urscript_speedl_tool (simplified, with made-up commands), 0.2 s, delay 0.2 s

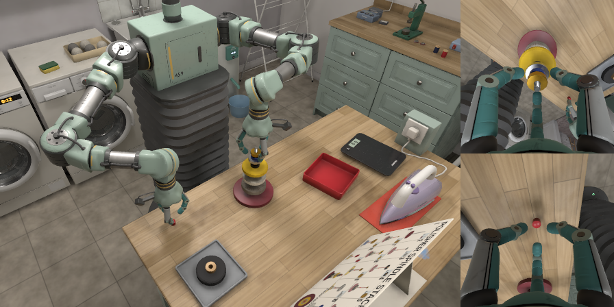R -195 888 667, 0 100 0, 3 0 100, 37, tips 0 -27 147, 23 13 147, -23 13 146. L 84 733 803, 0 100 0, 36 0 -93, 50, tips 0 33 147, 28 -17 147, -29 -17 147. Base. Camera 941, 0 68 73, 100 0 0

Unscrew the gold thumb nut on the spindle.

right: speedl(in_tool([0.000, 0.000, 0.000, 0.00, 0.00, 0.00]), a=5)
right: rq_move(187)
right: set_thumb([0.000, 0.000, 0.000])
right: set_index([0.000, 0.000, 0.000])
right: set_middle([0.000, 0.000, 0.000])
left: speedl(in_tool([0.004, 0.001, 0.004, 0.00, 0.00, 2.19]), a=5)
left: rq_move(167)
left: set_thumb([0.000, 0.000, 0.000])
left: set_index([0.000, 0.000, 0.000])
left: set_middle([0.000, 0.000, 0.000])
set_base([0.000, 0.000, 0.00])
